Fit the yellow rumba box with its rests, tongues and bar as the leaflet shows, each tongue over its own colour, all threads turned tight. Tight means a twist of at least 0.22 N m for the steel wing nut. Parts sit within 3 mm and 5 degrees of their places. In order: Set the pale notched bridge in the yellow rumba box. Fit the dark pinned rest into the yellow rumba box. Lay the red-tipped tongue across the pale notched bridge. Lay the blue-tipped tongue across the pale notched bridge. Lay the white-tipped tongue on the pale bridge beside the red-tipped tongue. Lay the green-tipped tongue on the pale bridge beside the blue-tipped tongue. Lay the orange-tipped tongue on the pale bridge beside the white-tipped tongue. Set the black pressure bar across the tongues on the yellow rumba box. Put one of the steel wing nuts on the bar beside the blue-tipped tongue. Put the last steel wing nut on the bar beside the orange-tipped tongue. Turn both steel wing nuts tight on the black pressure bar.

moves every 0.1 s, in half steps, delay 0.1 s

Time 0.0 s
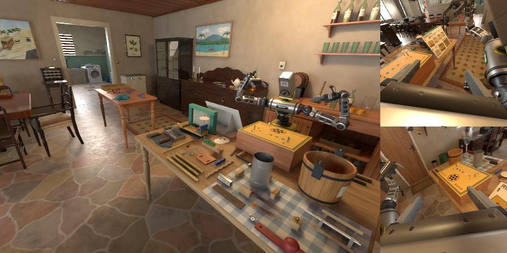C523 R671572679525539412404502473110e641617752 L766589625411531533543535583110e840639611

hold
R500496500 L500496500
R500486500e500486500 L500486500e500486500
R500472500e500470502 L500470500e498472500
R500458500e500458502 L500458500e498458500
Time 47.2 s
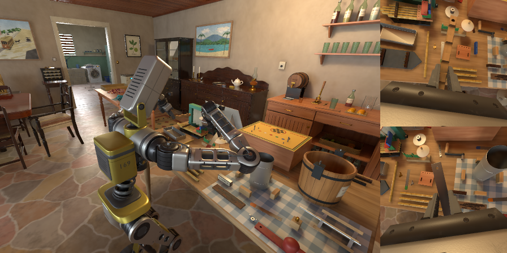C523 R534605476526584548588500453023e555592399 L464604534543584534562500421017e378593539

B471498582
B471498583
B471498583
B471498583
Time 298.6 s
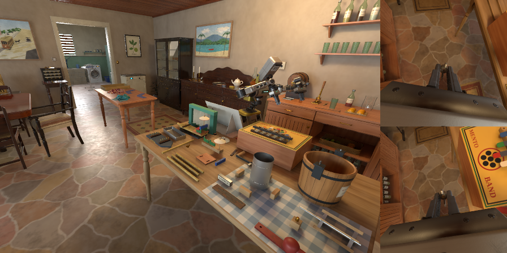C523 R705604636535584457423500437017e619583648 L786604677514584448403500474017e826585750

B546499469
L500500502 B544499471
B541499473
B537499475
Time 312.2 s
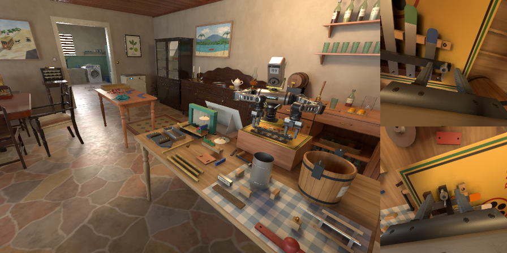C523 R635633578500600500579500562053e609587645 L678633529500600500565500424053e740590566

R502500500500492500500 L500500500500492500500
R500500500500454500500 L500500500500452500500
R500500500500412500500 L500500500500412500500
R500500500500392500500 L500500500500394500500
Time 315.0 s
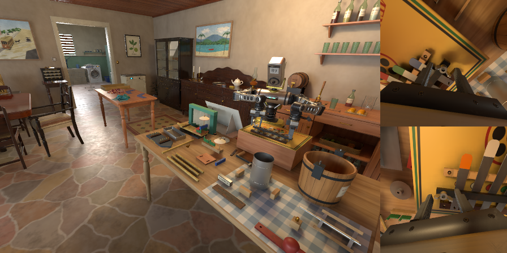C523 R635633578500600500596500472053e609588645 L679633529500600500475500403053e739592566

R500500500500396500500 L500500500500396500500
R500500500500436500500 L500500500500434500500
R500500500500476500500
hold
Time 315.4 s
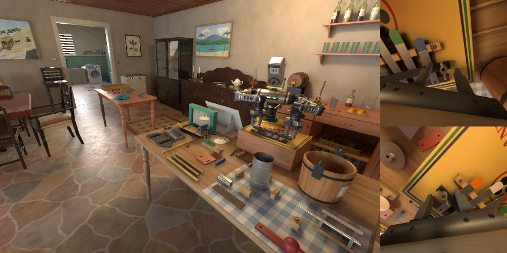C523 R635633578500600500598500522053e609588645 L679633529500600500525500403053e739592566

R500500500500500500460 L500500500500500500460
R498500500500502500460 L500500500500500500460
R500500500500502500464 L500500500500500500460
L500500500500500500484
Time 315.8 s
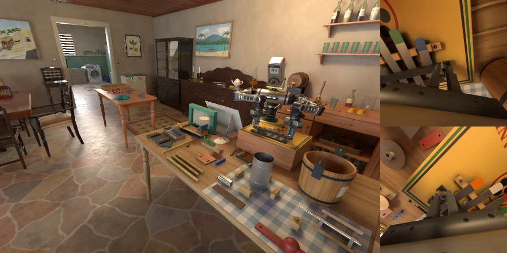C523 R635633578500600500598500521016e609588645 L679633529500600500525500403016e739592566

R500500500500508500500 L500500500500508500500
R500500500500546500500 L500500500500546500500
R500500500500588500500 L500500500500588500500
R500500500500606500500 L500500500500608500500
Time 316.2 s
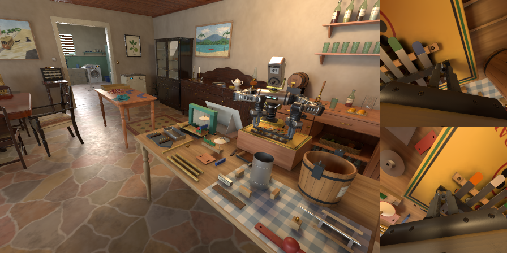C523 R635633578500600500599500488016e609588645 L679633529500600500491500400016e739592566

R500500500500610500500 L500500500500610500500
R500500500500612500500 L500500500500610500500
R500500500500612500500 L500500498500612500500
R500500500500612500500 L500500498500612500500
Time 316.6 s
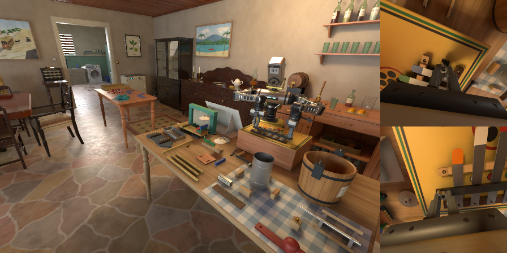C523 R635633578500600500558500418016e609588645 L679633529500600500421500439016e739592566

R500500500500612500500 L500500498500610500500
R500500500500610500500 L500500498498610500500
R500500500500610500500 L500500498498612500500
R500500500500612500500 L500500498500612500500
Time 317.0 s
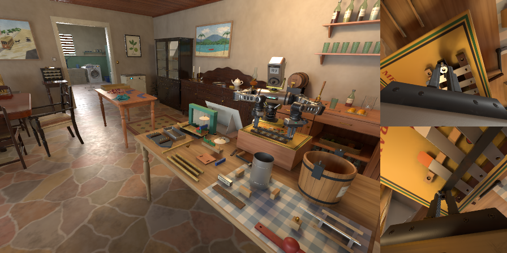C523 R635633578500600500479500402016e609588645 L679633529500600500402500518016e739591566

R500500500500612500500 L500500498500612500500
R500500500500612500500 L498500498500612500500
R500500500500612500500 L498500498500612500500
R500500498500610500500 L498500498500610502500
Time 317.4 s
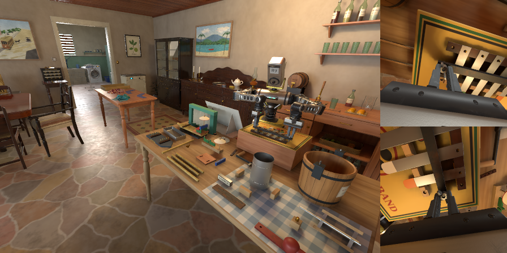C523 R635633578500600500413500450016e609587645 L679633529501600500447500585016e739591566

R500500498500610500500 L498500498500610502500
R500500498500612500500 L498500498500612500500
R500500498500612500500 L498500498500612500500
R500500498500612500500 L498500500500612502500
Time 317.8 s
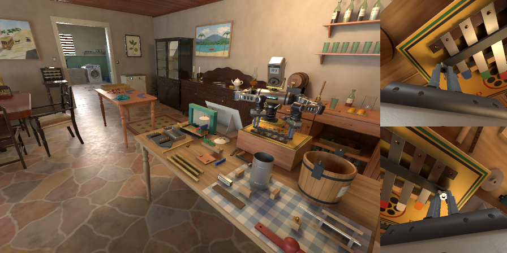C523 R635633578500600500405500530016e609587645 L679633529501600500527500596016e739590566

R500500498500612500500 L498500500500612502500
R500500498500612500500 L498500500500612500500
R500500498500610500500 L498500500500612500500
R500500498500610500500 L498500500500612500500
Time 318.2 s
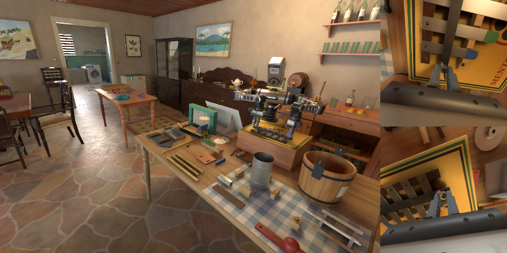C523 R635633578500600500458500591016e609587645 L679633529500600500589500545016e740590566

R500500498500612500500 L498500500500612500500
R500500500500612500500 L498500500500610500500
R500500500500612500500 L498500500500610500500
R500500500500612500500 L500500500500612500500
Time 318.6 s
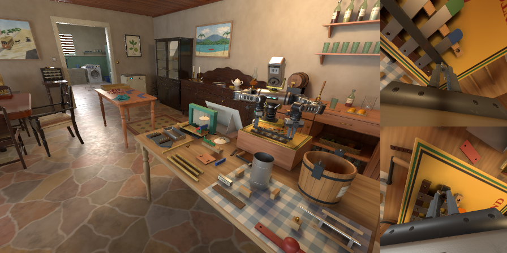C523 R635633578500600500539500592016e609587645 L679633529500600500593500464016e740590566

R500500500500604500500 L500500500500604500500
R500500500500564500500 L500500500500566500500
R500500500500524500500
hold
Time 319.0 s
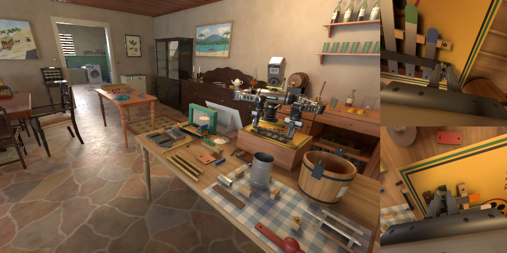C523 R635633578500600500579500562016e609586645 L679633529500600500565500424016e740590566

hold
R500500500500500500537 L500500500500500500537
hold
hold
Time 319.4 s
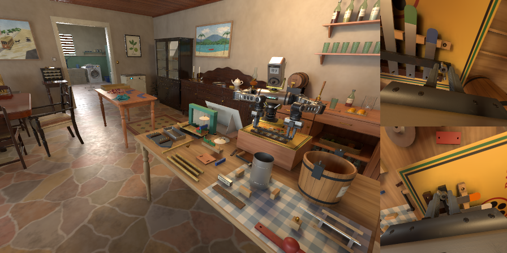C523 R635633578500600500579500562051e609586645 L679633529500600500565500424053e740590566

hold
R500500500500492500500 L500500500500492500500
R500500500500456500500 L500500500500456500500
R500500500500418500500 L500500500500418500500
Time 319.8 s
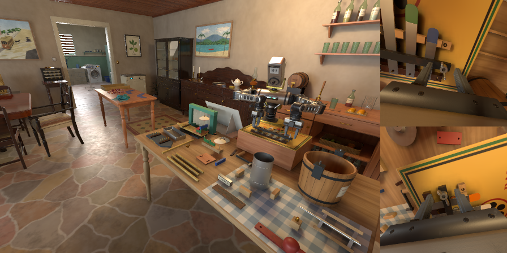C523 R635633578500600500570500572053e609586645 L679633529500600500575500433053e740590566

R500500500500400500500 L500500500500400500500
R500500500500396500500 L500500500500394500500
R500500500500396500500 L500500500500394500500
R500500500500396500500 L500500500500394500500
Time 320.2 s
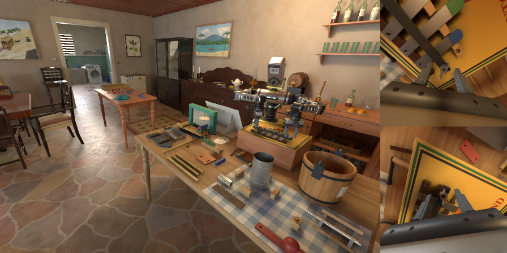C523 R635633578500600500501500600053e609587645 L679633529500600500600500504053e739590566

R500500500500396500500 L500500500500396500500
R500500500500396500500 L500500500500396500500
R500500500500396500500 L500500500500394500500
R500500500500396500500 L500500500500394502500
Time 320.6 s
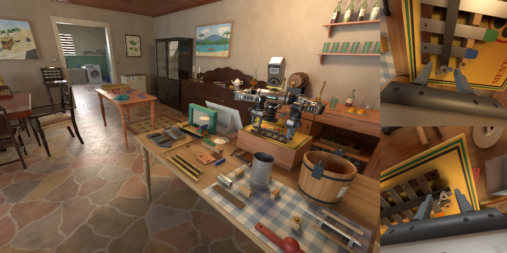C523 R635633578500600500430500572053e609587645 L678633529500600500567500574053e739591566

R500500500500396500500 L500500500500394502500
R500500500500396500500 L502500500500396500500
R500500500500396500500 L500500500500396500500
R500500500500396500500 L500500500500394500500
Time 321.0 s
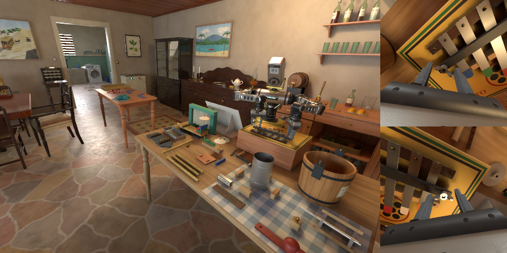C523 R635633578500600500400500502053e609587645 L679633529500600500495500600053e739591566

R500500500500396500500 L500500500500394500500
R500500500500396500500 L500500500500396500500
R500500500500396498500 L500500500500396500500
R500500500500396498500 L500500500500394500500
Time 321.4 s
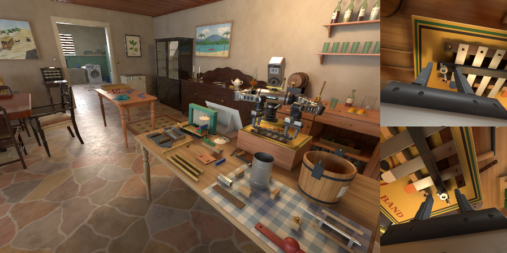C523 R635633578500600500428500431053e609587645 L679633529500600500426500567053e739592566

R500500500500396500500 L500500500500394500500
R500500500500404500500 L500500500500402500500
R500500500500440500500 L500500500500438500500
R500500500500478500500
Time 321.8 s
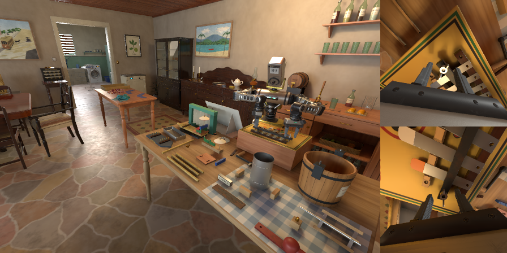C523 R635633578500600500484500401053e609587645 L679633529500600500400500508053e739592566

hold
R500500500500500500460 L500500500500500500460
R500500500500500500460 L500500500500500500460
R500500500500500500461 L500500500500500500460
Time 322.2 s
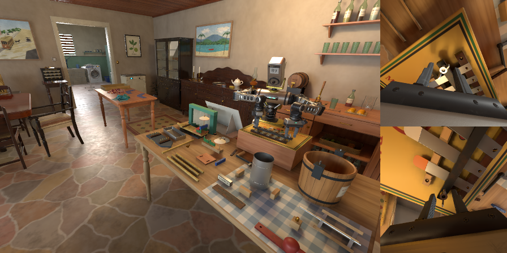C523 R635633578500600500486500401016e609588645 L679633529500600500400500506017e739592566

L500500500500500500483
R500500500500508500500 L498500500500508500500
R500500500500544500500 L498500500500544500500
R500500500500582500500 L500500500500584500500
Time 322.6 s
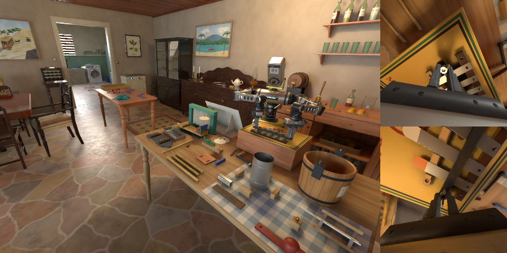C523 R635633578500600500472500404016e609587645 L679633529500600500402500519016e739592566

R500500500500600500500 L500500500500602500500
R500500500500604500500 L500500500500604500500
R500500500500604500500 L500500500500606500500
R500500500500604500500 L500500500500606500500
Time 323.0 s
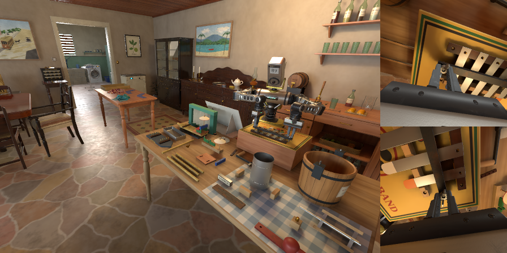C523 R635633578500600500414500450016e609587645 L679633529500600500444500583016e739591566

R500500500500604500500 L500500500500606500500
R500500500500604500500 L500500500500606500500
R500500500500604500500 L500500500500604500500
R500500500500604500500 L500500500500604500500
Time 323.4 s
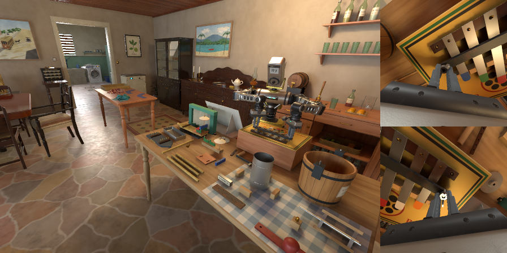C523 R635633578500600500403500525016e609587645 L679633529500600500519500598016e739591566

R500500500500604500500 L500500500500606500500
R500500500500604500500 L500500500500606500500
R500500500500604500500 L500500498500606500500
R500500500500604500500 L500500498500606500500
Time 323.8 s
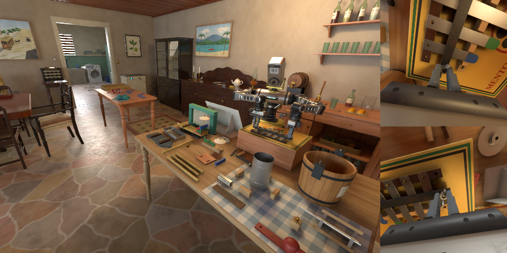C523 R635633578500600500448500586016e609587645 L679633529500600500583500556016e740591566

R500500500500604500500 L500500498500606500500
R500500500500604500500 L500500498500604500500
R500500500500604500500 L500500498498604500500
R500500500500604500500e500506500 L500500498498606500500
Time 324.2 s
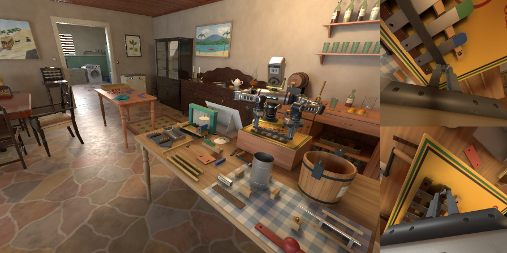C523 R635633578500600500523500597016e609586645 L679633529500600500598500481016e740590566

R500500500500606500500 L500500498500606500500
R500500500500598500500 L498500498500598500500
R500500498500560500500 L498500498500562500500
R500500498500522500500
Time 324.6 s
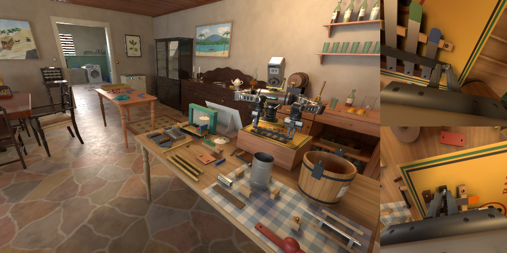C523 R635633578500600500577500564016e609587645 L679633529500600500566500425016e740590566

hold
hold
R500500498500500500537 L498500498498500500537
hold
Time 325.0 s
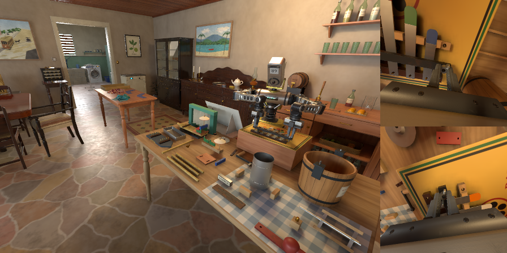C523 R635633578500600500579500562020e609587645 L679633529500600500565500424017e740590566

hold
hold
R500500502500492500500 L500500500500492500500
R500500502500454500500 L500500500500454500500
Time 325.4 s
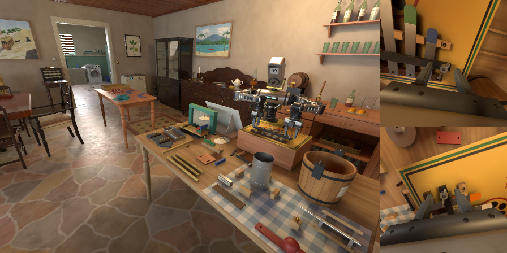C523 R635633578500600500577500563053e609587645 L679633529500600499566500425053e739590566

R500500500500412500500 L500500500500412500500
R500500500500392500500 L500502502500392500500
R500500500500390500500 L500502500500390500500
R500500500500390500500 L500500500500390502500
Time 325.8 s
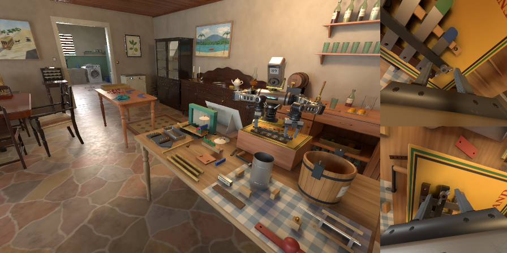C523 R635633578500600500515500599053e609587645 L679633529500600500599500488053e739591566

R500500500500388500500 L500498500500388502500
R500500500500388500500 L502500500500388500500e502492500
R500500500500388500500 L500500500500388500500
R500502500500390500500 L500500500500390500500
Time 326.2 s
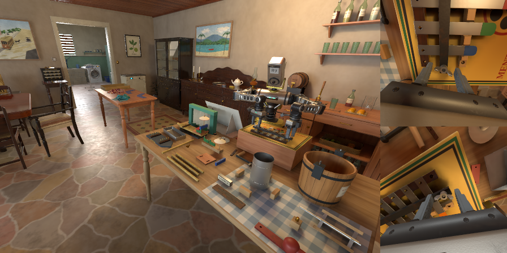C523 R635633578500600500437500578053e609587645 L679633529500600500575500566053e740590566

R500502500500390500500 L500502500500390500500
R500500500500388500500 L500500500500388500500
R500500500500388500500 L500498500500388500500
R500500500500390500500 L500500500500390500500
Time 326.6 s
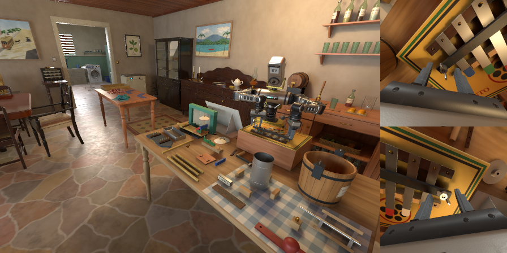C523 R635633578500600500400500505053e609587645 L679633529500600500502500600053e739590566

R500500500500390500500 L500500500500390500500
R500500500500388500500 L500500500500388500500
R500500500500388500500 L500500500498388500500
R500500500500390500500 L500500500500390500500
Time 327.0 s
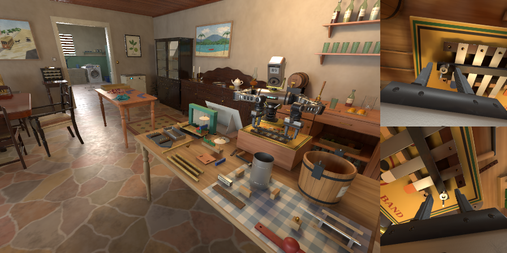C523 R635633578500600500429500430053e609587645 L679633529500600500427500569053e739591566

R500500500500390500500 L500500500500390500500
R500500500500388500500 L500500500500388500500
R500500500500388500500 L500500500500388500500
R500500500500390500500 L500500500500388500500
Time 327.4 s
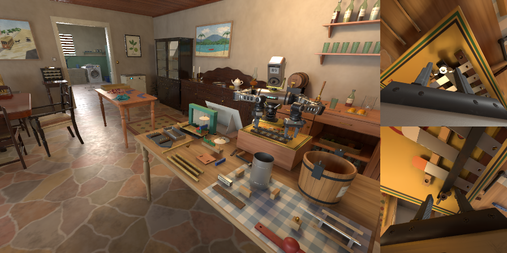C523 R635633578500600500504500400053e609588645 L679633529500600500400500493053e739591566

R500500500500390500500 L500500500500390500500
R500500500500388500500 L500500500500390500500
R500500500500388500500 L500500500500388500500
R500500500502390500500 L500500500500388500500
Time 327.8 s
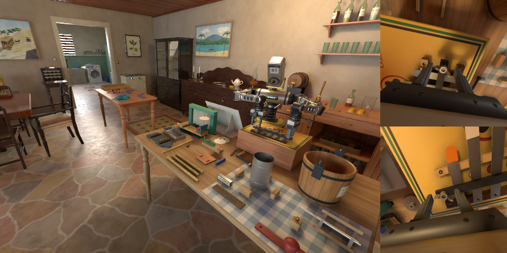C523 R635633578500600499577500436053e609588645 L679633529500600500438500421053e739592566

R500500500502390500500 L500500500500390500500
R500500500500388500500 L500500500500390500500
R500500500500396500500 L500500500500396500500
R500500498500436500500 L500500500500434500500
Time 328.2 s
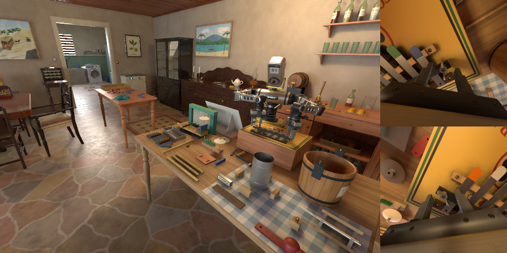C523 R635633578500600500599500511053e609588645 L679633529500600500515500401053e739593566

R500500498500478500500
R500500500500496500500
R500498500500500500460 L500500500500500500460
R500498500500500500460 L500500500500500500460
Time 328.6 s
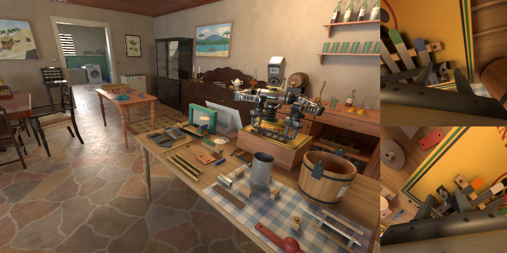C523 R635633578500600500598500521042e609588645 L679633529500600500525500403042e739593566

R500500500500500500460 L500500500500500500460
R500500500500500500483 L500500500500500500483
hold
hold
R500500500500508500500 L500500500500508500500
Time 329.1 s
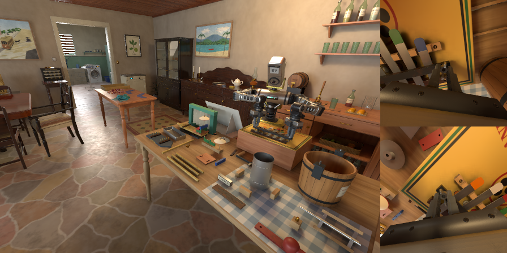C523 R635633578500600500598500521017e609588645 L679633529500600500525500403017e739593566

R500500500500546500500 L500500500500546500500
R500500500500588500500 L500500500500588500500
R500502500500608500500 L500500500500608500500
R500502500500612500500 L500500500500610500500
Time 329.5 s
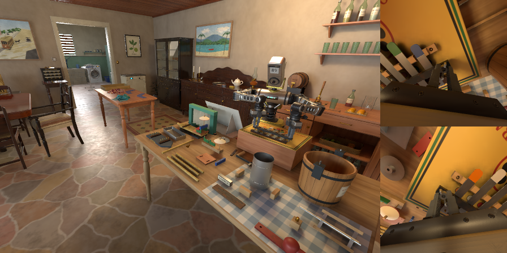C523 R635633578500600500597500478017e609588645 L679633529500600500481500402017e739592566

R500500500500612500500 L500500500500610500500
R500500500500610500500 L500500498500612500500
R500500500500610500500 L500500498500612500500
R500500500500612500500 L500500498500612500500
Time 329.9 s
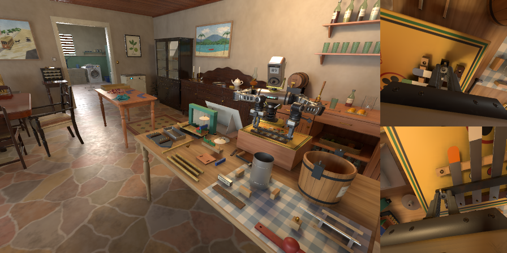C523 R635633578500600500549500413017e609588645 L679633529500600500415500448017e739592566

R500500500500612500500 L500500498500612500500
R502500500500612500500 L500500498500610500500
R502500500500612500500 L500500498500610500500
R502502500500610500500 L500500498498612500500
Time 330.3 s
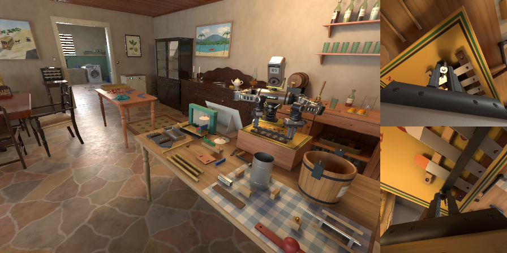C523 R635633578500600500468500405017e609587645 L679633529500600500404500528017e739591566

R502502498500610500500 L498500498498612500500
R500502498500612500500 L498500498500610500500
R500502498500612500500 L498500498500612500500
R500502498500612500500 L498500498500612500500
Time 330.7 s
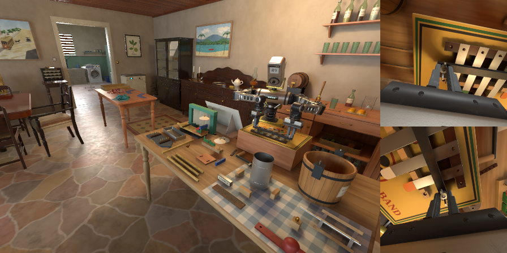C523 R635633578500600500409500459017e609587645 L679633529500600500456500590017e739591566

R500502498500612500500 L498500498500612500500
R500502498500612500500 L498500500500612500500
R500502498500610500500 L498500500500612500500
R500500498500610500500 L498500500500610500500
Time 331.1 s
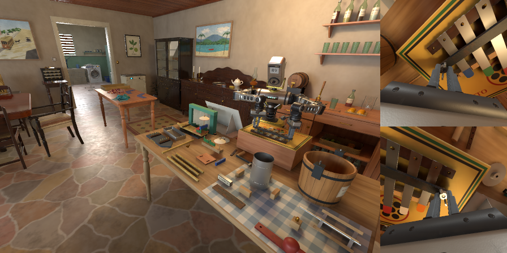C523 R635633578500600500409500540017e609587645 L679633529500600500537500593017e740591566

R500500498498612500500 L498500500502610500500
R500500498498612500500e498506502 L498500500502612500500
R498502498500612500500 L498500500500612500500
R498502498500612500500 L498500500500612500500
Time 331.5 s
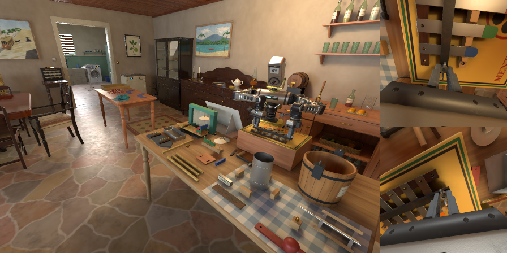C523 R635633578500600500468500595017e609588645 L679633529500600500593500536017e739591566

R498502498500612500500 L498500500500612500500
R498502498500612500500 L498500500500612500500
R498502500500612500500 L500500500500612500500
R498502500500604500500 L500500500500604500500
